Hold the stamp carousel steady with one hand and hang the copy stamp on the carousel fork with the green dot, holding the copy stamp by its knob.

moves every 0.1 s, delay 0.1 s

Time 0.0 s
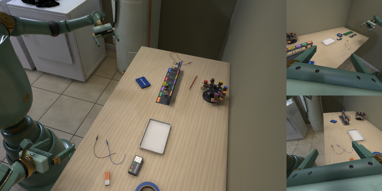C546 R422672347541545580591481463110e329662297 L451657507541529413409509460110e358655544

hold
B501502499
B503506496
L500500501 B506512493
B509519489
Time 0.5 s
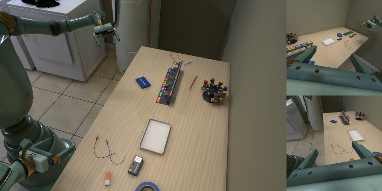C546 R422672347542544579591481463110e329662298 L452657507540529413408509461110e359655545

R500499502 B512525486
B515530482
B517535479
B520541476
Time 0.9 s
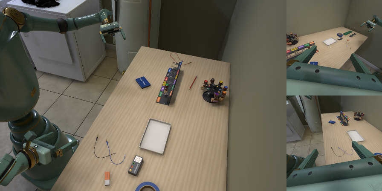C546 R424672354546544577589481458110e328662309 L461657513536529411407509465110e369655553

B523545473
B525549470
B527554468
B528556467
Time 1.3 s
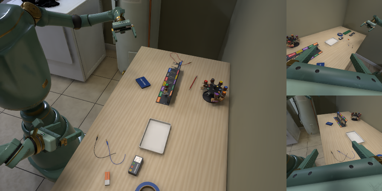C546 R427672366552544573585481451110e328662328 L478657521528529409404509473110e389655568

B530559465
B531561464
B532563462
B533564462
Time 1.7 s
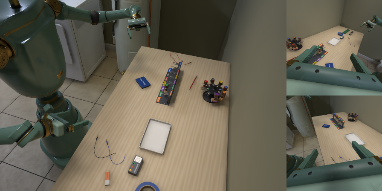C546 R433672381560544567579481442110e330662353 L500657529518529406402509484110e416655586

B533564462
B533564462
B532563462
B531561464
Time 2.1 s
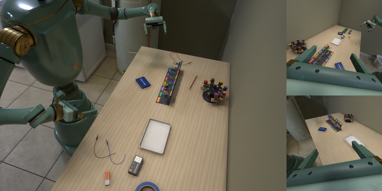C546 R441672396567545559572481433110e335662381 L525657536507529405400508496110e448655601

B530559465
B529557466
B528554468
B525549471
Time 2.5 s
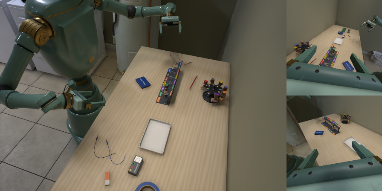C546 R449672409573545552564481426110e343662405 L548657539496529404401508506110e479655612

B523546473
B521542475
B518536478
B515531481
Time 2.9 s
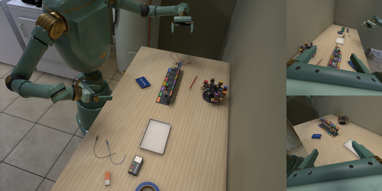C546 R457672418577545546558481421110e351662424 L566657539489529405401508514110e504655619

B512525485
B509519489
B506513493
B504507496
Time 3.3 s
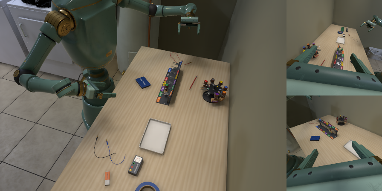C546 R461672423579545543555481418110e355662434 L575657539485529406402508518110e518655621

hold
hold
hold
hold
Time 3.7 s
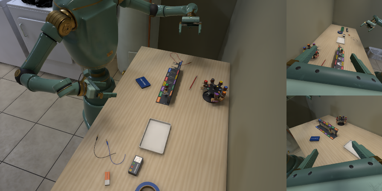C546 R461672423579544542554481418110e357662435 L576657538484529406402509519110e520655621

hold
hold
hold
hold
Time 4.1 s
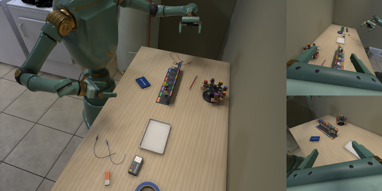C546 R461672423579544542554481418110e357662435 L576657539484529406402509519110e520655621

R502500502498499499500
R505500504496497497500
R508501506493494496500
R512501508490492494500
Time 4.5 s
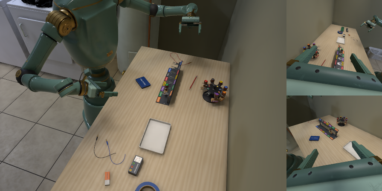C546 R463672424579544543556476421110e357663435 L576657539484529406402509519110e520655621

R516501511487490492500
R519501515484487490500e518508497
R523499519481485487500e521508496
R527498522478483485500e526509495
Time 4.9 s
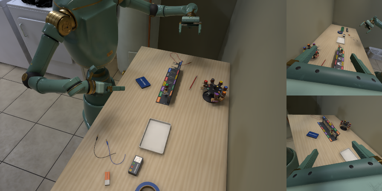C546 R471673429577544547564453440110e364666434 L576657539485529406402509519110e520655621

R530496525476480484500e530509494
R532493529473478481500e535507493
R534491533470476479500e538504493
R535489536467474477500e542501492
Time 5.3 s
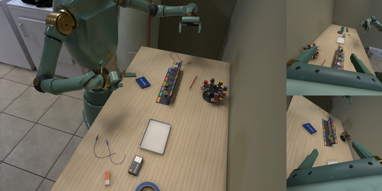C546 R484671441572543554559421485110e377670431 L576657539484529406402508519110e520655621

R535486539464471475500e545497492
R534484542462469473500e547492491
R533482543460468472500e549486491
R530482544458466471500e549480492
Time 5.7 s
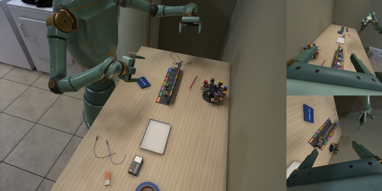C546 R500666459563550560517416552110e397669427 L576657539484529406402508519110e520655621

R527482544456464470500e549474493
R524483542455463470500e548469495
R521484538454463471500e545465496
R518486533453463472500e542460498
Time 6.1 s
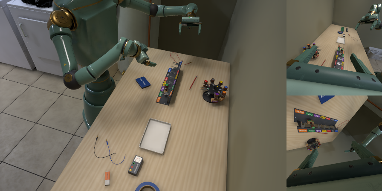C546 R512658477555563555449473582110e419658425 L576657539484529406402509519110e520655621

R515488528452463474500e538456500
R513489522452463476500e533453502
R512490516451464478500e529451504
R512490509452466481500e525451506
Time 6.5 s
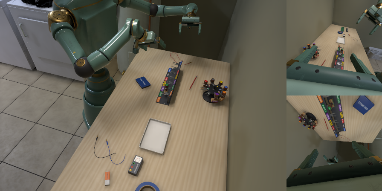C546 R519654488556575535417546532110e435640424 L576657539484529406402509519110e520655621

R511490503454468485500e520453508
R510490498455471487500e515454509
R509489494457474489500e511456510
R508488491460477492500e508459511
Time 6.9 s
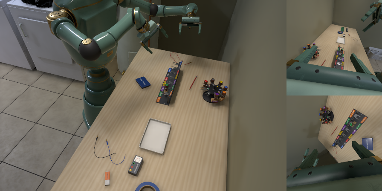C546 R524650489563578508434559454110e445619428 L576657539484529406402509519110e520655621

R508488489463480494500e505462511
R507488487466483496500e504468510
R505488488471487497500e501473509
R504488489476490498500e500477508
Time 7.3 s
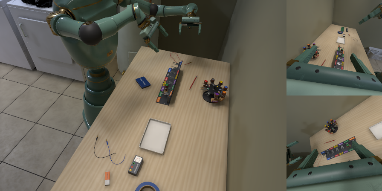C546 R528645483569571487458525413110e447603432 L576657539484529406402509519110e520655621

R504490491481492499500e499480507
R503492493486495499500
R501495496491497499500
hold
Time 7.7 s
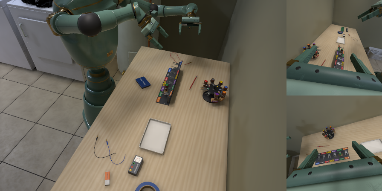C546 R529641480573565476468501405110e447594435 L576657539484529406402509519110e520655621

R499499500
hold
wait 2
R500501500
R500502500
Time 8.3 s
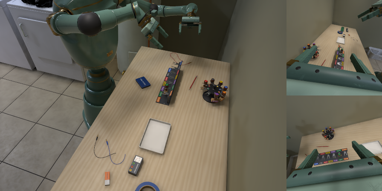C546 R529641480573564476468500405110e447594436 L576657539484529406402509519110e520655621

R499504500e500503500 L499499500e501503501
R499505500e501506499 Le502505501
R500507500e501508499 L500498500e502506501
R500508500e502509499 Le503506501
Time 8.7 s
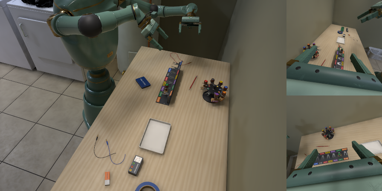C546 R529643479573564476468500405110e447595435 L576657539485529406402508519110e520656622

R500510500e502511498 Le503508501
R500512500e503513498 Le503509502
R499514500e503514498 Le504509502
R499515500e503515498 Le504510502
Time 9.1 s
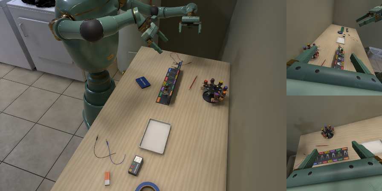C546 R530648479573564476468500405110e448600435 L576657539485529406402508519110e522659622

R500516499e504517497 Le505511501
R500517499500500501500e504518497 L499498500e505513501
R500518500e505519497 Le506513501
R500519500e505520497 Le506514501
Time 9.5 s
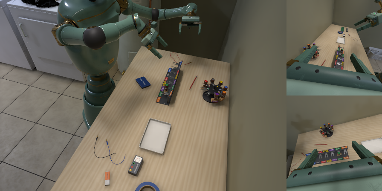C546 R530656479572565476468500405110e450608433 L576656539485529406402509519110e524664623

R499520500e505520497 Le507514501
R499521500e505520497 Le507514500
R500522500e506521497 Le507514500
R500522500e506521497 Le507514500
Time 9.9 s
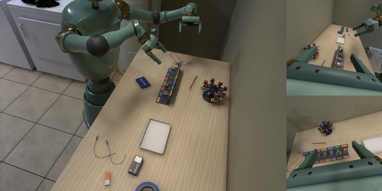C546 R530665479572565476468500405110e452617432 L576656539485529406402508519110e527670623

R499522501e506521497 Le508514499
R499522500e507521497 Le508514499
R500522500e507521496 Le508514498
R500522500e507520497 L500499500e508513498
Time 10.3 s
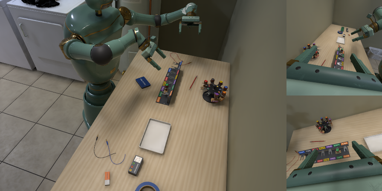C546 R530675479572565476468500405110e455626431 L576656539485529406402508519110e530676623

R500521500e507519497 Le508513498
R499521500e507519497 Le508513498
R499520501e507519497 Le508513498
R499520500e507518497 Le509513497
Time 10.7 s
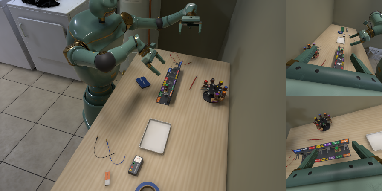C546 R530685479572565476468500405110e458635429 L576656539485529406402508519110e534682622

R499519500e507517497 Le509514496
R500518500e507517497 Le509513496
R500516501e507515498 Le509512496
R499515501e506514498 Le509512496
